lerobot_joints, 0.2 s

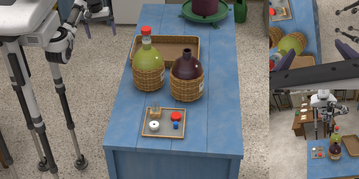R joints -83 107 34 128 41 108 16, 466 30 1211, 12 -10 -99, -98 -15 -11, 110. Torso joints 633. Base. Camera 986 -1433 2167, -20 74 -65, 98 19 -7
{"j1.pos": -83.1, "j2.pos": 107.2, "j3.pos": 34.1, "j4.pos": 128.2, "j5.pos": 41.2, "j6.pos": 107.9, "j7.pos": 15.7, "grip.pos": 100, "t1.pos": 633.5, "forward.pos": 0.0, "left.pos": 0.0, "turn_left.pos": 0.0}

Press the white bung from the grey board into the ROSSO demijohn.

{"j1.pos": -83.0, "j2.pos": 107.3, "j3.pos": 34.3, "j4.pos": 128.2, "j5.pos": 41.3, "j6.pos": 107.9, "j7.pos": 15.7, "grip.pos": 100, "t1.pos": 633.5, "forward.pos": 7.6, "left.pos": -29.6, "turn_left.pos": 0.0}
